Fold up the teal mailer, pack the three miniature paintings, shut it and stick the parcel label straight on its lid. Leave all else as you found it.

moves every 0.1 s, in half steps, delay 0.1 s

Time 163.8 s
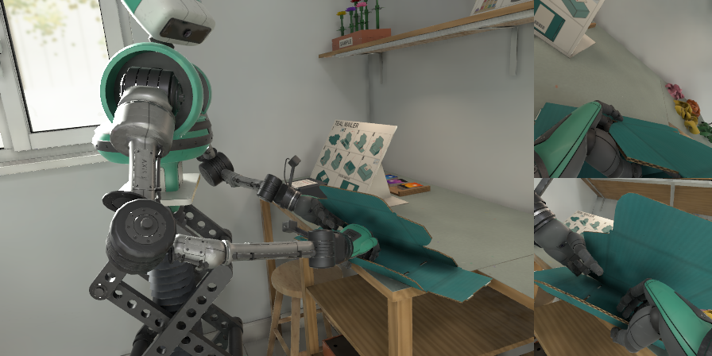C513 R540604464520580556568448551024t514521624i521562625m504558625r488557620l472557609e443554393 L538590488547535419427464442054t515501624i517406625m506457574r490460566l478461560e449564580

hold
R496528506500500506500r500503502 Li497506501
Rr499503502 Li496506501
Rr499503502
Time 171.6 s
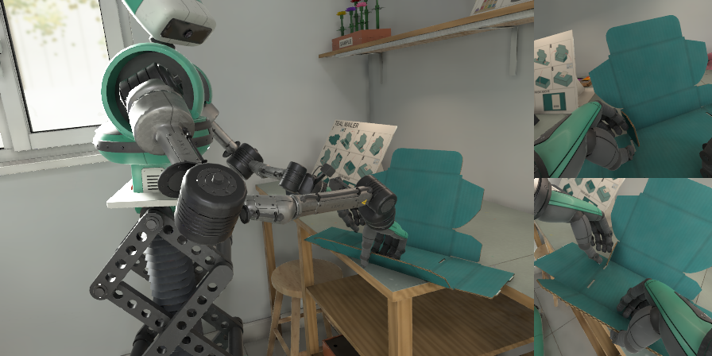C513 R549602457476595518571505570026t514519624i521562625m504559625r488563619l472557609e474540389 L553594492547587486433525430026t515473625i521433626m504432625r488432622l473430609e478556554

L554528480533472469500e527468383
L539522495521480476500e518472423
L517506499506494489500
L486488502492512506500i501499501
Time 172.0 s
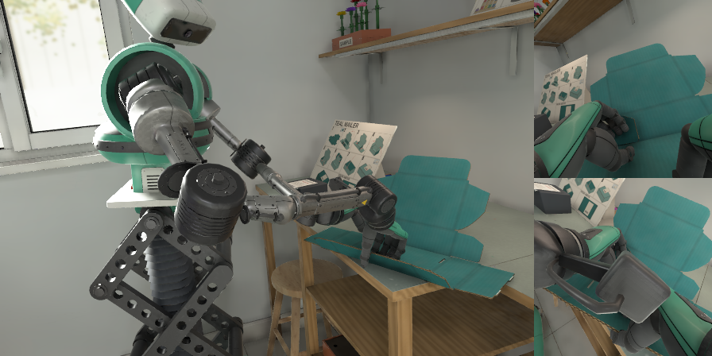C513 R549602457476595518571505570026t514519624i521562625m504558625r488563619l472557609e474540389 L562597489562578511451549428026t515474624i521435625m504433625r488432622l473430609e481551538

L465468504480526515500i501498501e490522591
L448456506473536520500
L443450504472540520500i500499500
L442448502472542522500
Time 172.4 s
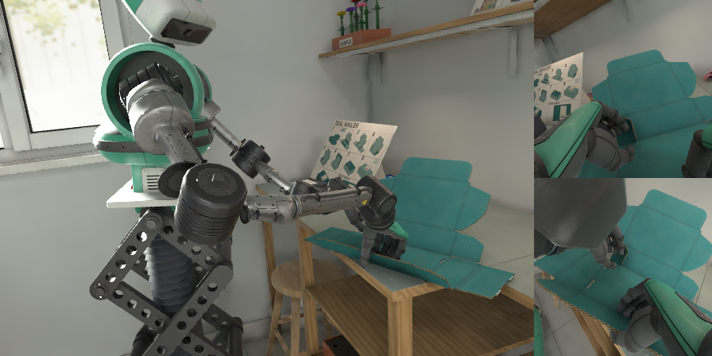C513 R549602457476595518571505570026t514519624i521562625m504559625r488563619l472557609e474540389 L554591489554583490435534432026t515474624i522433626m504433625r488432622l473430609e479555558

L442448500471542523500
L455460501477532518500
L477478501489518509500
hold
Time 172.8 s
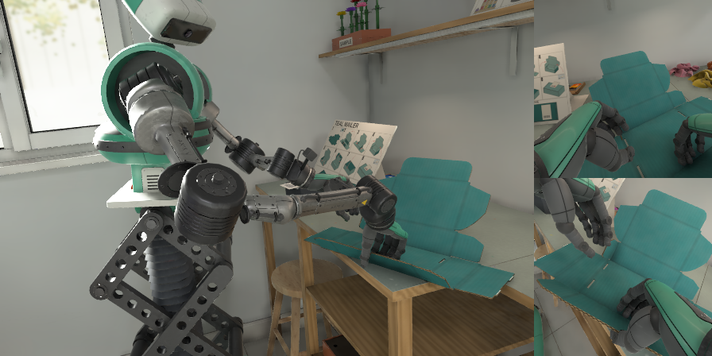C513 R549602457476595518571505570026t514519624i521562625m504559625r488563619l472557609e474540389 L543582488538585464417514446026t515474624i522433625m504433625r488432622l473430609e475554572

hold
hold
R497512497t500502500r499503502 L494504502e500498506
R497508497t500501500r500501500 L484506504e496500510
